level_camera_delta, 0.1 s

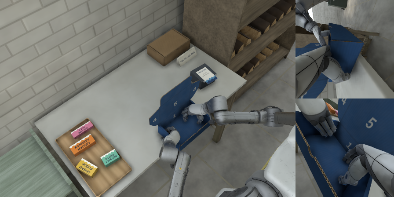R 192 1353 829, -3 100 2, -93 -4 38, 54, tips 13 17 134, 25 87 136, 7 87 135, -12 87 132. L 39 1345 727, -45 69 56, -76 2 -64, 24, tips 15 -31 134, 24 -71 135, 7 -71 135, -11 -72 131. Base. Camera 2173, -4 81 59, 100 4 0

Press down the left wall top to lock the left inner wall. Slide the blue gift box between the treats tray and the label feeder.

R500512501499500498485t500503500i499500500m500497501r500499500 L495504501507501505501t500500500i500500500m500500500r500500500 B500500500
